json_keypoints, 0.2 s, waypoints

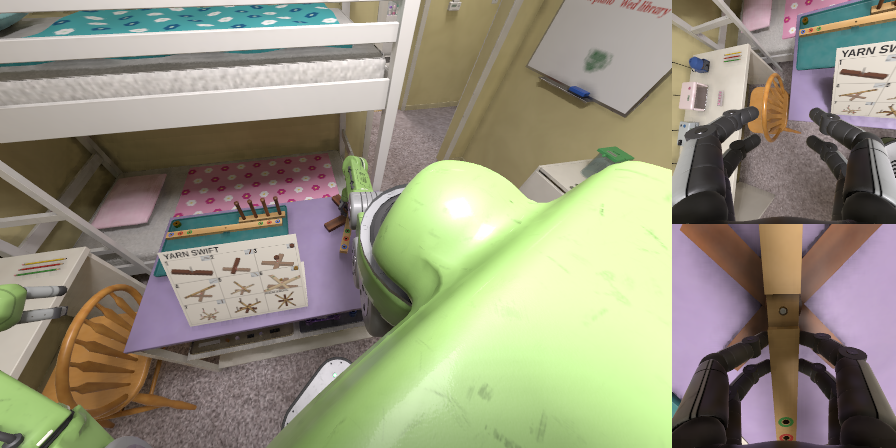R 456 -620 85, 0 -1 -100, -88 -48 0, 25, tips 19 -20 146, 18 21 146, -18 21 146, -18 -20 145. L 600 193 448, 57 0 -82, -54 -75 -38, 56, tips 18 36 146, 18 -36 146, -18 -36 146, -18 36 146. Base. Head -50 52. Camera 82 -60 859, 39 -47 -79, -77 -64 0
{"right": {"points": [455.8, -619.1, 204.8, 475.8, -608.9, 84.8, 436.3, -630.7, 84.8], "thumb": [19.1, -20.3, 145.8], "index": [18.4, 20.8, 145.7], "middle": [-18.4, 20.8, 145.5], "ring": [-18.4, -20.4, 145.3]}, "left": {"points": [531.2, 193.1, 546.5, 579.5, 164.9, 433.8, 620.3, 221.6, 462.4], "thumb": [18.4, 35.6, 146.3], "index": [18.4, -36.0, 146.1], "middle": [-18.4, -36.0, 146.1], "ring": [-18.4, 35.9, 146.1]}, "base": [0.0, 0.0, 0.000], "head": [-0.876, 0.908]}

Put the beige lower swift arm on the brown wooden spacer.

{"right": {"points": [456.6, -618.4, 200.9, 469.2, -612.3, 80.8, 442.6, -627.0, 81.1], "thumb": [19.0, 8.7, 131.8], "index": [18.4, -21.1, 120.7], "middle": [-18.4, -20.1, 121.6], "ring": [-18.4, 17.8, 124.3]}, "left": {"points": [531.3, 193.2, 546.5, 579.4, 165.0, 433.7, 620.4, 221.8, 462.4], "index": [18.4, -36.3, 146.1], "middle": [-18.4, -36.3, 146.1], "ring": [-18.4, 36.3, 146.1]}, "base": [0.0, 0.1, 0.000]}
